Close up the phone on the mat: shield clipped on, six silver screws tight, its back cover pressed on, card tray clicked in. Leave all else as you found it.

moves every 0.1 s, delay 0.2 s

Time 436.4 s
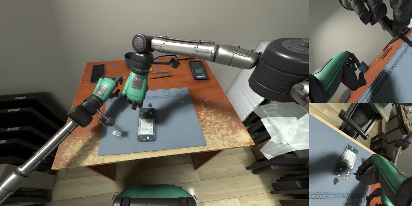C552 R487598326487597523479520404000t516536625i521549623m504552623r491533567l481534562e564535298 L463605355525564573463576447011t517471606i518435608m507456574r490460566l479461560e402586233 E500544

hold
hold
hold
hold
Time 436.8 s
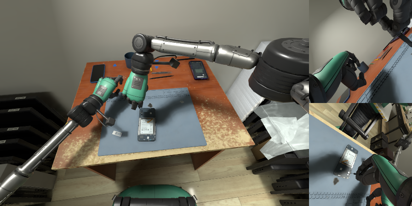C552 R487598326487597523479520404000t516536625i521549623m504552623r491533567l481534562e564535298 L463605355525564573463576447011t517471606i518435608m507456574r490460566l479461560e402586233 E500544

hold
hold
hold
hold
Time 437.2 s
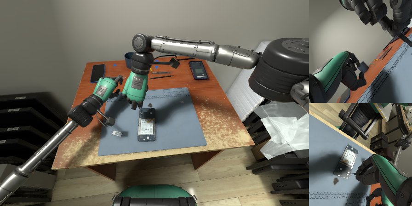C552 R487598326487597523479520404000t516536625i521549623m504552623r491533567l481534562e564535298 L463605355525564573463576447011t517471606i518435608m507456574r490460566l479461560e402586233 E500544

hold
R500500499500502500500
R500500499500503500500
R500500500500503500500
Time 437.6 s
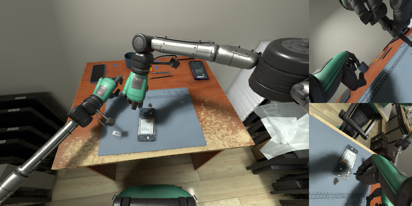C552 R487598326488597523479520404000t516536625i521549623m504552623r491533567l481534562e564535298 L463605355525564573463576447011t517471606i518435608m507456574r490460566l479461560e402586233 E500544

R500500500500502500500
R500500500500502500500
hold
hold
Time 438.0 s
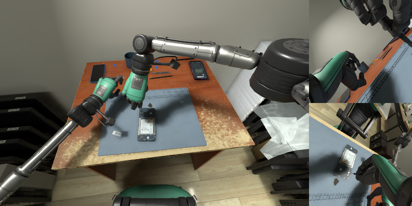C552 R487598326489597523475520405000t516536625i521549623m504552623r491533567l481534562e565535298 L463605355525564573463576447011t517471606i518435608m507456574r490460566l479461560e402586233 E500544

hold
hold
hold
hold
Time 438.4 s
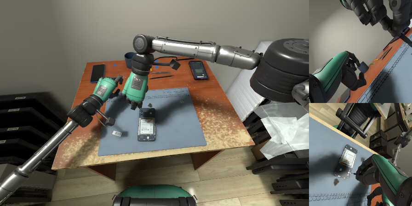C552 R487598326489597523475520405000t516536625i521549623m504552623r491533567l481534562e565535298 L463605355525564573463576447011t517471606i518435608m507456574r490460566l479461560e402586233 E500544

hold
hold
hold
hold
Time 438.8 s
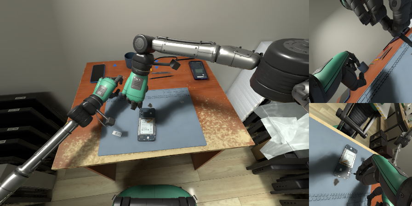C552 R487598326489597523475520405000t516536625i521549623m504552623r491533567l481534562e565535298 L463605355525564573463576447011t517471606i518435608m507456574r490460566l479461560e402586233 E500544

hold
hold
hold
hold
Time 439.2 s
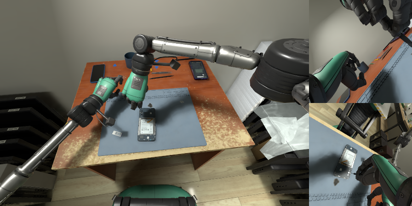C552 R487598326489597523475520405000t516536625i521549623m504552623r491533567l481534562e565535298 L463605355525564573463576447011t517471606i518435608m507456574r490460566l479461560e402586233 E500544

hold
hold
hold
hold
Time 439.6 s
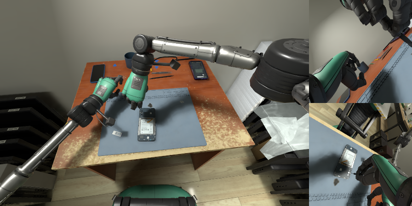C552 R487598326489597523475520405000t516536625i521549623m504552623r491533567l481534562e565535298 L463605355525564573463576447011t517471606i518435608m507456574r490460566l479461560e402586233 E500544

hold
hold
hold
hold
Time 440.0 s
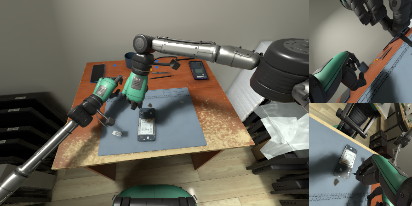C552 R487598326489597523475520405000t516536625i521549623m504552623r491533567l481534562e565535298 L463605355525564573463576447011t517471606i518435608m507456574r490460566l479461560e402586233 E500544

hold
hold
hold
hold
